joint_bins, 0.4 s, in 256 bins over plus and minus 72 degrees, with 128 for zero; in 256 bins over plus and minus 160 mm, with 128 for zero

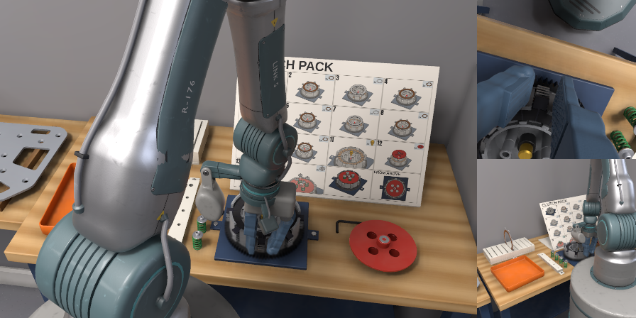R joints 9 26 145 11 11 -37, 339 -39 60, -1 4 -100, -30 95 4, 22. Torso joints 258. Camera -203 -259 754, 70 33 -64, 43 -90 0

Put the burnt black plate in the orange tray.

129 131 127 131 126 124 63 128
